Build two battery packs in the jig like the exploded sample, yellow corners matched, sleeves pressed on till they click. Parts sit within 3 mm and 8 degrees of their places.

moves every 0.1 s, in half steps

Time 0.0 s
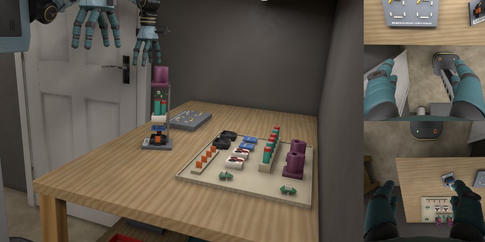C516 R449517464500600500537500593112t519434631i519566631m481566631r481434631e384474426 L471538570500600500463500407112t519566631i519434631m481434631r481566631e411460613

R496498498 L497498500
L487502503
L471510505
L443522515
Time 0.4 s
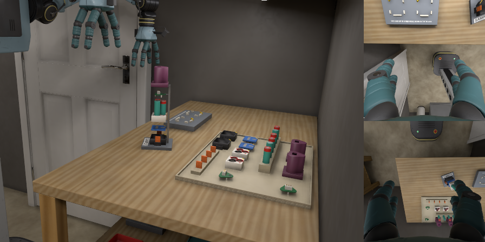C516 R449517464499600500537500593112t519434631i519566631m481566631r481434631e384474426 L469539570500600500463500407112t519566631i519434631m481434631r481566631e410461614

L415534525
L386548530e431526558
L364560532e418504548
L355578530e423476526
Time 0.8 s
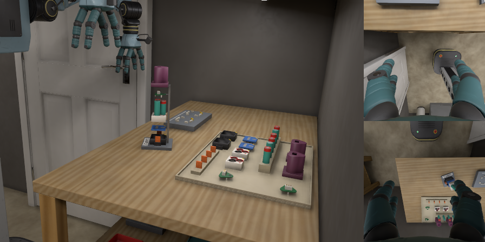C516 R449517465499600500537500593112t519434631i519566631m481566631r481434631e384474426 L451548576501600500463500407112t519566631i519434631m481434631r481566631e400464623

R497500497 L357598523
L369618513
L385632500
L402644489
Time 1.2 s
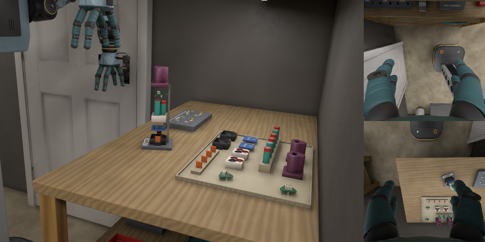C516 R449517464500600500537500593112t519434631i519566631m481566631r481434631e384474426 L430568578500600500463500407112t519566631i519434631m481434631r481566631e395461624

L415652481
L427658474
L438660471
L444662468
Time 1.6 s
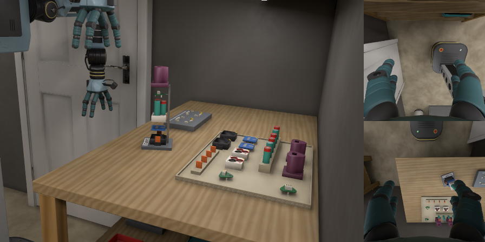C516 R450517464500600500537500593112t519434631i519566631m481566631r481434631e384474426 L420591575499600500463499407112t519566631i519434631m481434631r481566631e402485629

L447664466
L448666465
L448666465
L451666465
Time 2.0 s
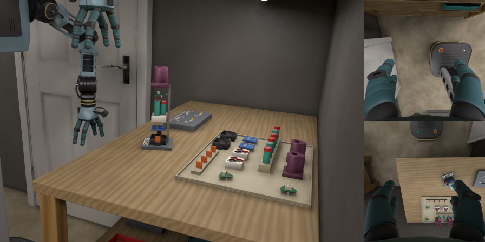C516 R449517464500600500537500593112t519434631i519566631m481566631r481434631e384474426 L411619570499600500463499407112t519566631i519434631m481434631r481566631e393518628

L451666465
L452662466
L453654471
L459636474
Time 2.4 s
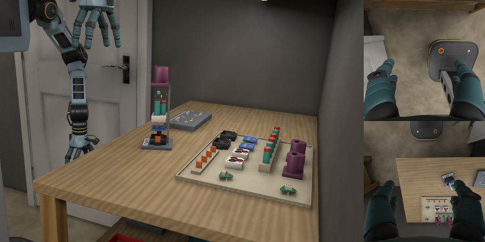C516 R449517464500600500537500593112t519434631i519566631m481566631r481434631e384474426 L402650564499600500463500407112t519566631i519434631m481434631r481566631e384539617

L465616479
L473588483
L480564488
L488538492
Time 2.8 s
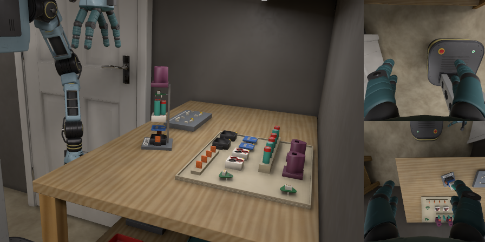C516 R449517464500600500537500593112t519434631i519566631m481566631r481434631e384474426 L398664561499600500463500407112t519566631i519434631m481434631r481566631e380549606

hold
hold
L497500500
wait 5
L497498500
hold
hold
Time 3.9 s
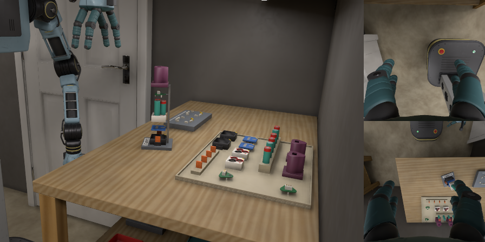C516 R449517464500600500537500593112t519434631i519566631m481566631r481434631e384474426 L398666561500600500463500407112t519566631i519434631m481434631r481566631e380550604

hold
hold
B502500505
B505500514
B509500524
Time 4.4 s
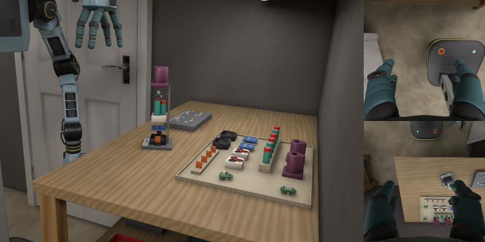C516 R452517467500600500535500594112t519434631i519566631m481566631r481434631e387474426 L397666562500600500466500406112t519566631i519434631m481434631r481566631e379550605

B513501532
B517501540
B520501549
B522501556
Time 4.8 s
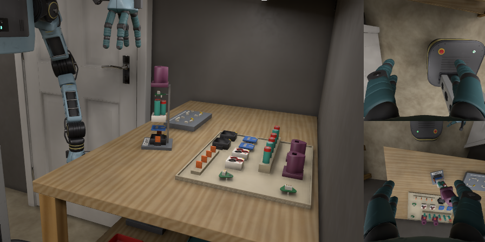C516 R465517481499600500522500597112t519434631i519566631m481566631r481434631e404474432 L399666568500600500478500402112t519566631i519434631m481434631r481566631e375550608

B524502562
B527502568
L498500501 B529502573
B530502577
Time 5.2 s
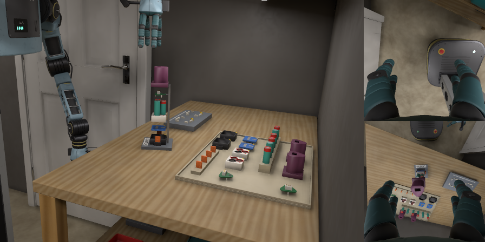C516 R482517506500600500502500600112t519434631i519566631m481566631r481434631e431474445 L399666578500600500499500400112t519566631i519434631m481434631r481566631e368550611

B531503579
B532503581
B532503582
B532502581
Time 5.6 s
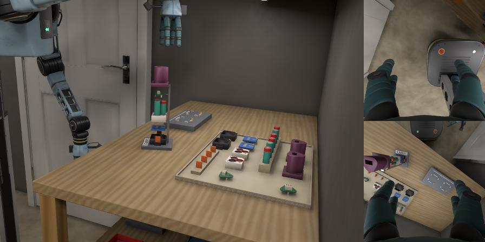C516 R493517535499600500480500598112t519434631i519566631m481566631r481434631e460474468 L397666588500600500520500402112t519566631i519434631m481434631r481566631e358550614

B532502580
B531502577
B529503574
B527502569
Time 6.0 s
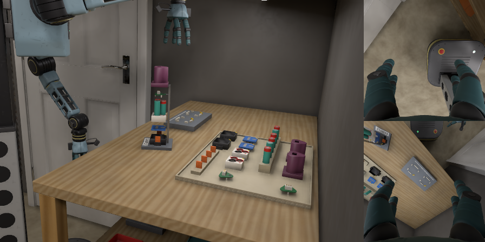C516 R498517569499600500458500591112t519434631i519566631m481566631r481434631e482474495 L392666597500600500542500409112t519566631i519434631m481434631r481566631e348550614

B525502564
B522501557
B519501550
B517501542
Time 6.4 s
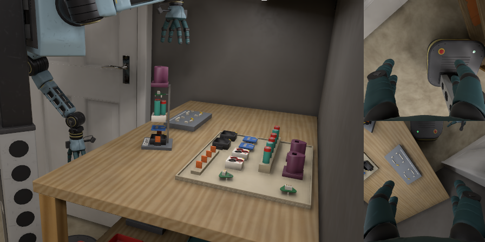C516 R496517597500600500441500581112t519434631i519566631m481566631r481434631e493474519 L386666604500600500559500419112t519566631i519434631m481434631r481566631e341550612

B514501534
B510500525
B506500516
hold
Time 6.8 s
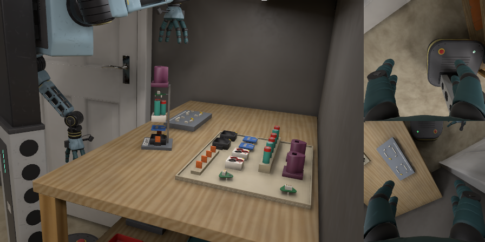C516 R494517607500600499436500577112t519434631i519566631m481566631r481434631e497474531 L384666607500600500564500423112t519566631i519434631m481434631r481566631e338550611

hold
hold
hold
hold
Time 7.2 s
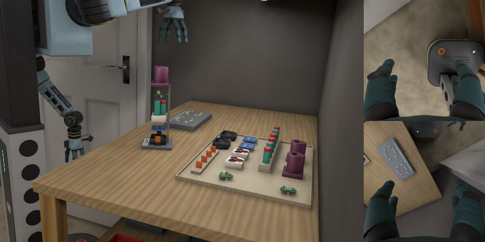C516 R494517606500600500436500577112t519434631i519566631m481566631r481434631e497474531 L384666606500600500564500423112t519566631i519434631m481434631r481566631e338550611

R505514491500508500500t500504500i500496500m500496500r500504500
R509532480500516500500t500512500i500488500m500488500r500512500
R518558462500526500500t500512500
R525580449500532500500t500511500i500489500m500489500r500511500
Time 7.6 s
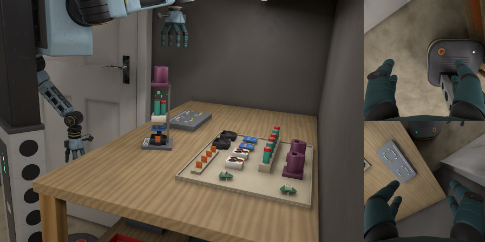C516 R496523603500600500444500583093t519446631i519555632m481555632r481445632e499476528 L384666607500600500564500423112t519566631i519434631m481434631r481566631e338550611

R536598430500534500500t500501500i500499500m500499500r500501500
R544608418500536500500t500511501i500483501m500483501r500517501e541540421
R552606405500536500500t500504500i500496500m500496500r500503500
R554598395500536500500i500498499m500498499r500502499
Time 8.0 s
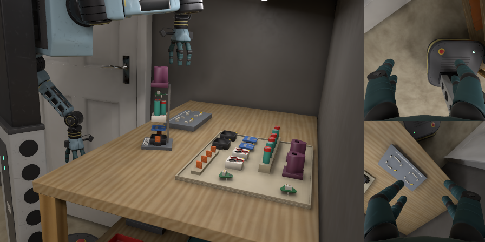C516 R503541590500600500462500593076t519453632i519546632m481546632r481454632e506483515 L384666607500600500564500423112t519566631i519434631m481434631r481566631e337551611

R559584385500536500500t500507499i500489499m500489499r500511499
R564570379500536500500t500522498i500467495m500467495r500534495
R569550372498536501500t500498499i500502499m500502499r500498499
R571532368498536501500t500491500e499510378
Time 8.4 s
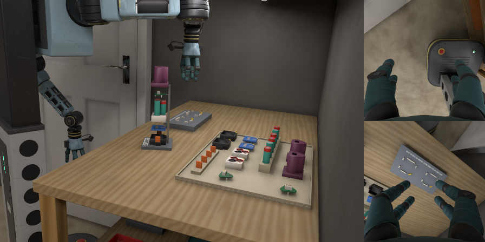C516 R513552572500600500480500598047t519466631i519529631m481529631r481471631e510489496 L384666606500600500564500423112t519566631i519434631m481434631r481566631e337551611

R573518364498536501500
R573508364500536500500
R573502364500536500500i500504500m500504500
R574500363499536498500
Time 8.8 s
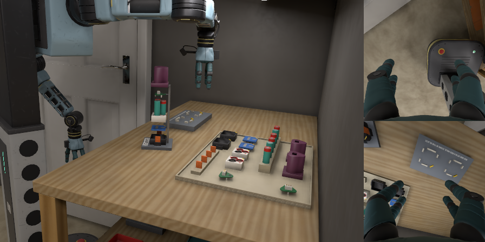C516 R526554547500600501503499600079t519452631i519548631m481548631r481452631e507490476 L384666606500600500564500423112t519566631i519434631m481434631r481566631e338550611

R574498363497536500500
R576498364497536500500
R573500367497536500500
R569502372499536498500
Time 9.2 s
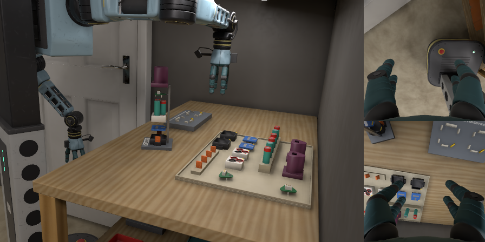C516 R537554527499600500521500598080t519452631i519548631m481548631r481452631e500492460 L384666606500600500564500423112t519566631i519434631m481434631r481566631e338550611

R559512391499536498500
R548524413499536498500
R530532445499526498500
R515532470
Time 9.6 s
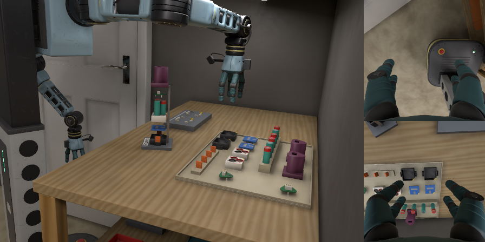C516 R546558510500600500541500591080t519452631i519548631m481548631r481452631e496493454 L384666606500600500564500423112t519566631i519434631m481434631r481566631e338550611

R504522489
hold
hold
hold
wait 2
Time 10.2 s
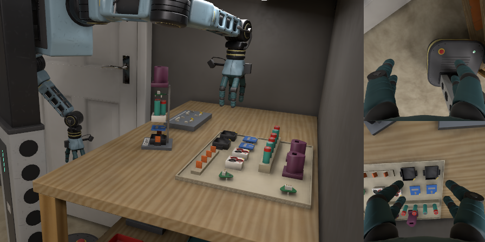C516 R547560509500600500542500591080t519452631i519548631m481548631r481452631e495494454 L384666606500600500564500423112t519566631i519434631m481434631r481566631e338550611

R496498501
R496496501
R496496501
hold
hold
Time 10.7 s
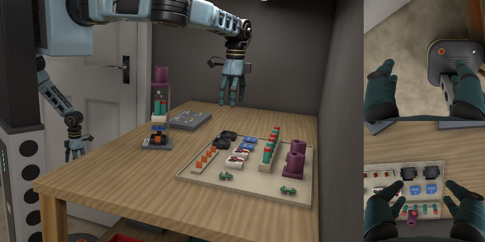C516 R546560510500600500542500591080t519452631i519548631m481548631r481452631e495494454 L384666606500600500564500423112t519566631i519434631m481434631r481566631e338550611

R498488507
R498484514t500504500i500495500m500495500r500506500
R501504527500498500500
R502538534t500504500i500495500m500495500r500506500e522500531
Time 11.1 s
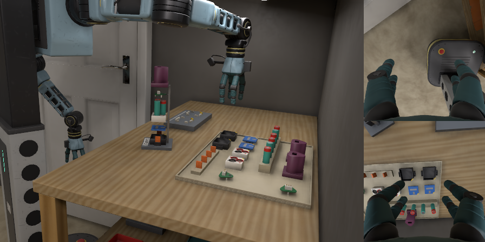C516 R547560512500600500541500591073t519455631i519545631m481545631r481456631e496493455 L384666606500600500564500423112t519566631i519434631m481434631r481566631e338550611

R504578533500496500500t500504500i500495500m500495500r500504500e529506539
R501606527500496500500t500504500i500493500m500493500r500507500
R500612516500496500500t500515498i500476497m500476497r500524497
R498604507500496500500t500505500i500491500m500491500r500509500
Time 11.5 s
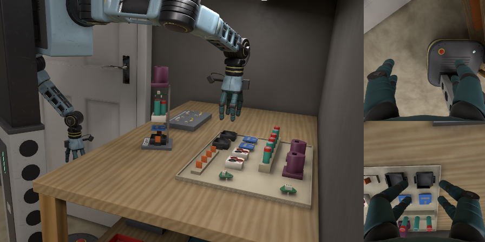C516 R548576517499600499539501592050t519465631i519531630m481531630r481470630e501495462 L385666606500600500564500423112t519566631i519434631m481434631r481566631e338550611

R497580503t500498500i500504500m500504500r500495500
R497558500502498499500r500488501
R497532500
hold
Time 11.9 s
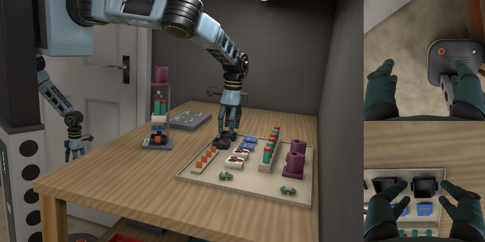C516 R548586517499600500538501592062t519460631i519538631m481538631r481462631e502498465 L384666606500600500564500423112t519566631i519434631m481434631r481566631e338550611

hold
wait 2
R497504500
R497510500
R497518500
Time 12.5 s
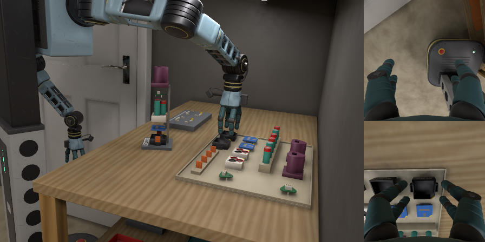C516 R548587517500600500538500592064t519460631i519540631m481540631r481461631e502499465 L384666606500600500564500423112t519566631i519434631m481434631r481566631e338550611

R499520498
R500516500
R500510500t500506500i500494500m500494500r500506500
R497506500t500502500i500497500m500497500r500503500
